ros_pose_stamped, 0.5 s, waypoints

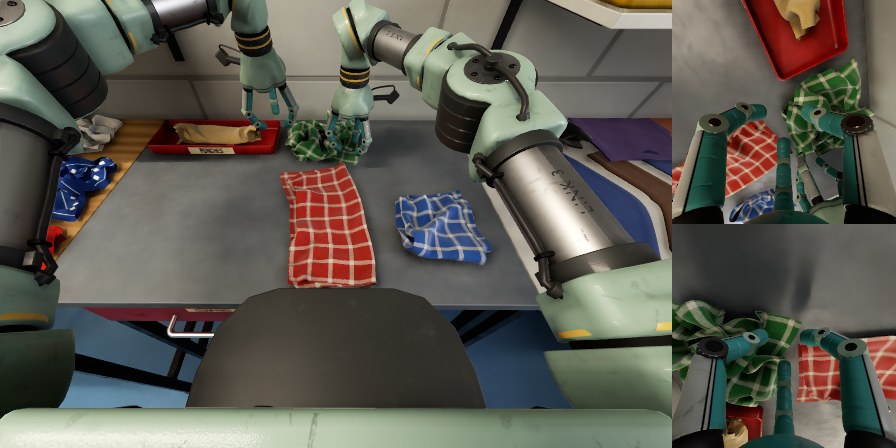R 651 -36 829, 1 0 -100, -92 38 -1, 43, tips 0 -29 147, 25 15 146, -25 15 147. L 653 142 899, 17 -1 -98, 98 11 17, 46, tips 0 31 147, 27 -15 146, -26 -16 146. Base. Head 0 52. Camera 102 1 1204, 62 0 -79, 0 -100 0
right_pose: {position: {x: 0.6510, y: -0.0355, z: 0.8293}, orientation: {x: -0.555, y: 0.832, z: -0.002, w: 0.005}}
right_gripper: {position: 0.0426}
right_thumb: {thumb_x: 0.0000, thumb_y: -0.0292, thumb_z: 0.1465}
right_index: {index_x: 0.0252, index_y: 0.0149, index_z: 0.1464}
right_middle: {middle_x: -0.0254, middle_y: 0.0150, middle_z: 0.1469}
left_pose: {position: {x: 0.6528, y: 0.1424, z: 0.8989}, orientation: {x: 0.666, y: 0.741, z: 0.054, w: 0.069}}
left_gripper: {position: 0.0457}
left_thumb: {thumb_x: 0.0000, thumb_y: 0.0307, thumb_z: 0.1466}
left_index: {index_x: 0.0270, index_y: -0.0154, index_z: 0.1462}
left_middle: {middle_x: -0.0265, middle_y: -0.0157, middle_z: 0.1463}
base: {forward: 0.0000, left: 0.0000, turn_left: 0.000}
head: {pan: 0.002, tilt: 0.900}

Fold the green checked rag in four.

right_pose: {position: {x: 0.6449, y: -0.0356, z: 0.8026}, orientation: {x: -0.555, y: 0.832, z: -0.002, w: 0.005}}
right_gripper: {position: 0.0425}
right_thumb: {thumb_x: 0.0000, thumb_y: -0.0288, thumb_z: 0.1467}
right_index: {index_x: 0.0254, index_y: 0.0152, index_z: 0.1465}
right_middle: {middle_x: -0.0252, middle_y: 0.0152, middle_z: 0.1463}
left_pose: {position: {x: 0.6529, y: 0.1425, z: 0.8989}, orientation: {x: 0.666, y: 0.741, z: 0.055, w: 0.070}}
left_gripper: {position: 0.0462}
left_thumb: {thumb_x: 0.0000, thumb_y: 0.0309, thumb_z: 0.1467}
left_index: {index_x: 0.0273, index_y: -0.0159, index_z: 0.1468}
left_middle: {middle_x: -0.0269, middle_y: -0.0161, middle_z: 0.1467}
base: {forward: -0.0002, left: 0.0000, turn_left: 0.000}
